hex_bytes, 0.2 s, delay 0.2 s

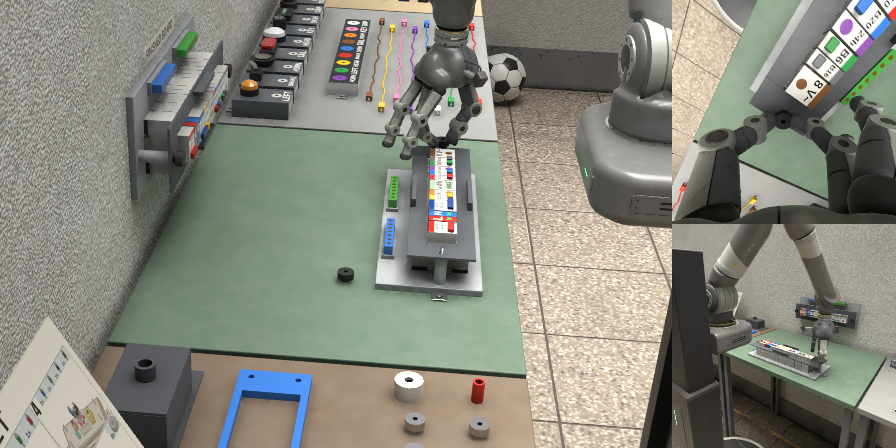R 221 746 1828, 0 100 -1, -88 0 -47, 17, tips 0 -22 174, 30 94 176, 0 18 177, -30 95 176. Camera 837, 2 45 89, 100 -4 0

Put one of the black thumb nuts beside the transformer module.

7F18018038047F7CB4FC0800800800800800800800800800800800800
